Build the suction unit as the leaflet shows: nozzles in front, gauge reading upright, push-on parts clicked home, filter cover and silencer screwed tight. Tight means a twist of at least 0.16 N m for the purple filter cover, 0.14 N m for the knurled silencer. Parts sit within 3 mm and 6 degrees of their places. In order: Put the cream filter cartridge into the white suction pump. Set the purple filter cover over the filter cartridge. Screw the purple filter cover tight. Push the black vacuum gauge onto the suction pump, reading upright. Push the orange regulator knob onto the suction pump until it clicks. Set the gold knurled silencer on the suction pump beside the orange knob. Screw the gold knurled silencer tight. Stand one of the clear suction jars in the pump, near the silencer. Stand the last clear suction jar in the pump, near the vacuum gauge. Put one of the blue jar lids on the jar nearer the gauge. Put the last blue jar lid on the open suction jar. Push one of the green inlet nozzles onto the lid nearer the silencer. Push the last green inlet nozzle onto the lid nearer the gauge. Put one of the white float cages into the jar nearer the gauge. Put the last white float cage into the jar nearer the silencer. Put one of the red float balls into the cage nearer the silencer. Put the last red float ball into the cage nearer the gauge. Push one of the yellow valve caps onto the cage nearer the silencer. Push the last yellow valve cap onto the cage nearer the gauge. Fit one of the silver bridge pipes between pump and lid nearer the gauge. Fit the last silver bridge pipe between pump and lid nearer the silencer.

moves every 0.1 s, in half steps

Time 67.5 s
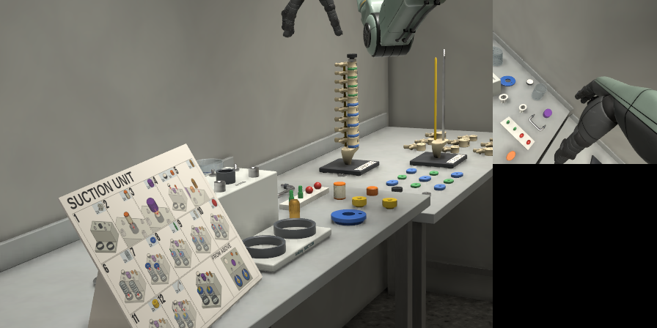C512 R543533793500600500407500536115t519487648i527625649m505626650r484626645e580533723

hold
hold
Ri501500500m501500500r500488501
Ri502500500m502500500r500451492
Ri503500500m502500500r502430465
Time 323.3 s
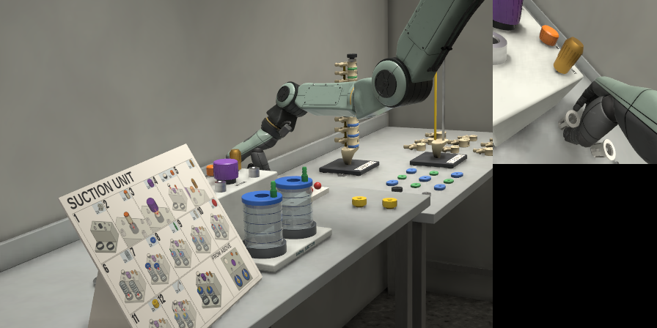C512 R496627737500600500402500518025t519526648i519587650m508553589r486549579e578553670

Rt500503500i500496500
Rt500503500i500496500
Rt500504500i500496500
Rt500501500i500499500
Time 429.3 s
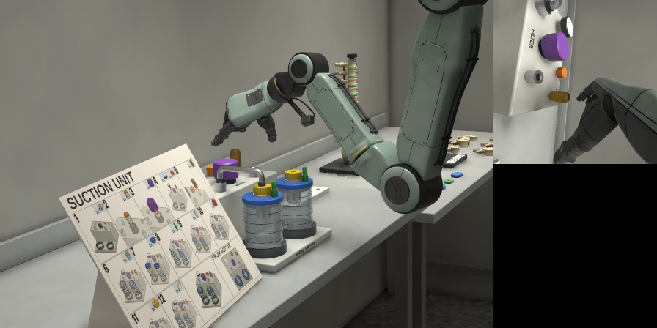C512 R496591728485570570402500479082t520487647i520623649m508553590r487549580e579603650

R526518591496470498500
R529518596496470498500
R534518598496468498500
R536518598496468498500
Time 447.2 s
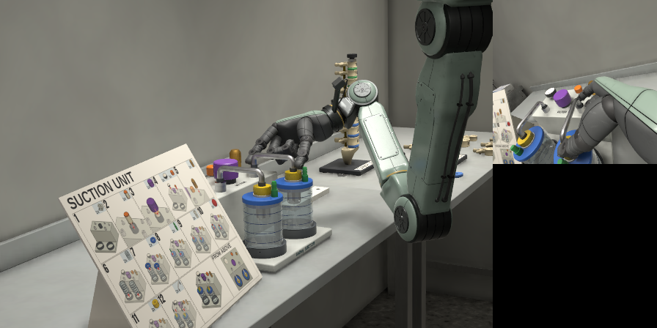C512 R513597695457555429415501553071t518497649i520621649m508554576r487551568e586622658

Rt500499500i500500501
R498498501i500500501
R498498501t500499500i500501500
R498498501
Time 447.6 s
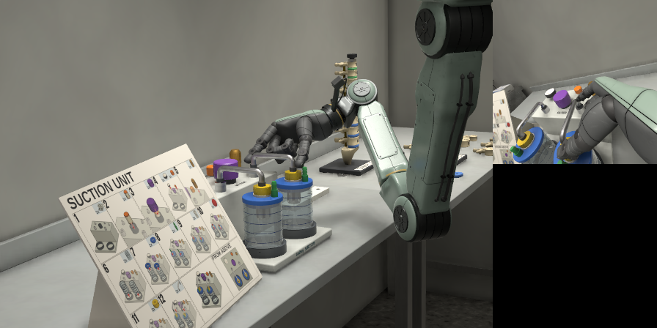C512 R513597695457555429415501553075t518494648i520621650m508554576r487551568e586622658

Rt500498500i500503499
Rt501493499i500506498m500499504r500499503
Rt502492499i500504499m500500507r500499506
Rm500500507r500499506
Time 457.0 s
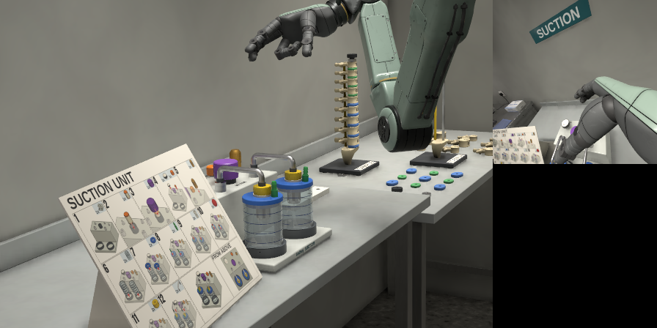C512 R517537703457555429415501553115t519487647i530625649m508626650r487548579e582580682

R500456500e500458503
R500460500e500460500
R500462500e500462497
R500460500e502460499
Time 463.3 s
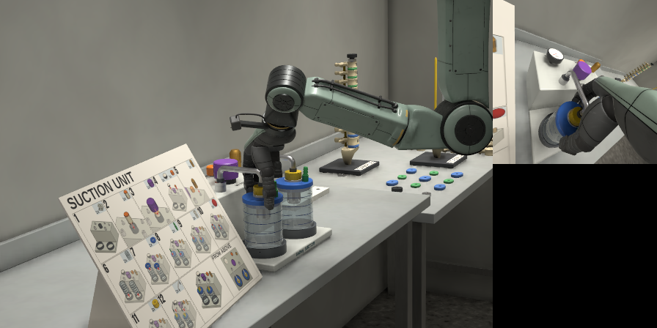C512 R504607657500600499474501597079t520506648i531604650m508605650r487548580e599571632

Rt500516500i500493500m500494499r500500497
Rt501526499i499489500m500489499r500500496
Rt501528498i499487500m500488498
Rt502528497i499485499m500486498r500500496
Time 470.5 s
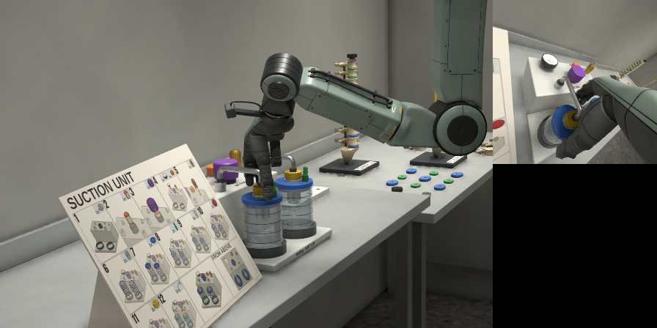C512 R504599656500600499480501598107t519494649i531620650m508620650r487548576e596571632

R500426500t500493499i500507499m500508500
R500434500i500503500m500504500r500500502
R498452501m500501500r500500501
R500476500
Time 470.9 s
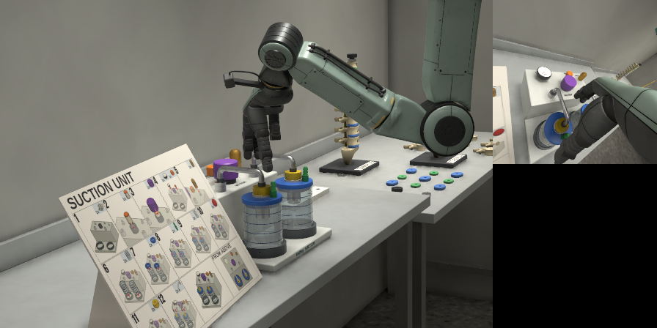C512 R504587656499600499480501598115t519488648i531624650m508625650r487548579e590571632

Rr500500501
R500500500
hold
R500498500
R500490500e500490500
R500474500e500472500
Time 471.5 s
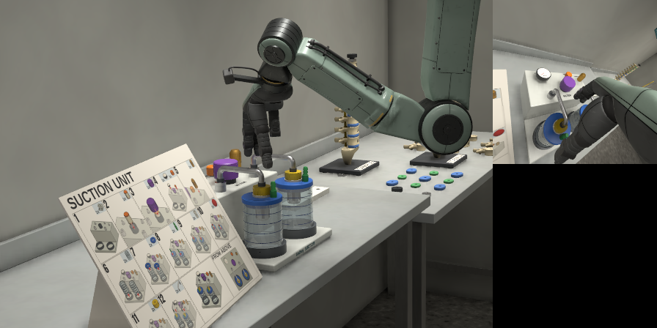C512 R504585656500600499480501598115t519488648i531623650m508625650r487548580e589570632

R500460500e500460500
R500456500e500458500
R500460500e500460500
R500470500e503464500
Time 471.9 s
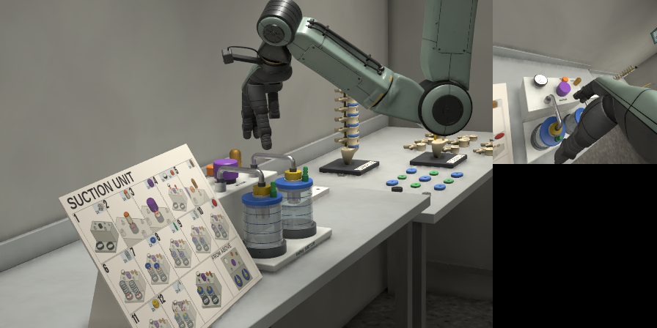C512 R504575656500600499480501598115t519488648i531623650m508625650r487548580e589561632

R500486500
hold
hold
hold
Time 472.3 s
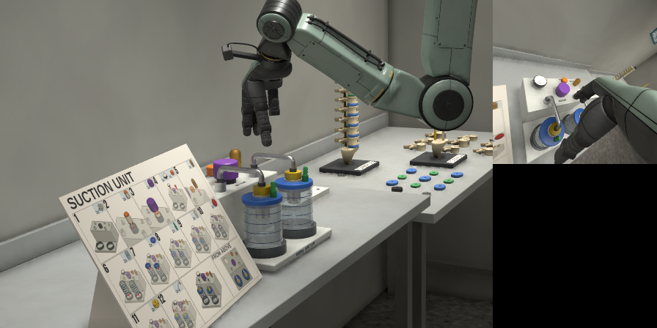C512 R504574656500600499480501598115t519488648i531623650m508625650r487548580e589559632

hold
hold
hold
hold
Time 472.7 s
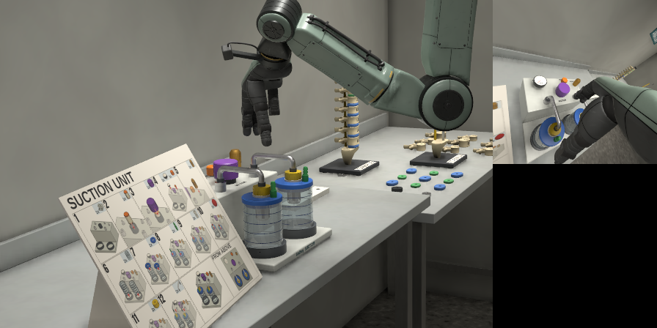C512 R504574656500600499480501598115t519488648i531623650m508625650r487548580e589559632

hold
hold
hold
hold
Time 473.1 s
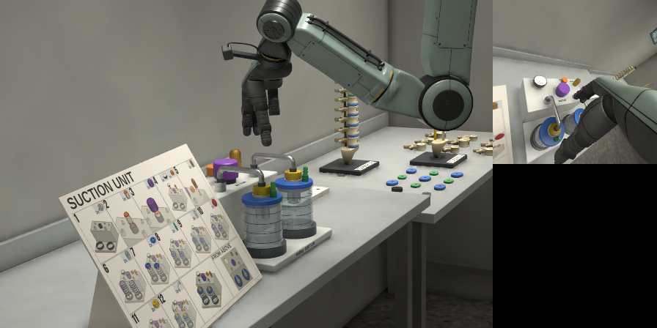C512 R504574656500600499480501598115t519488648i531623650m508625650r487548580e589559632

done
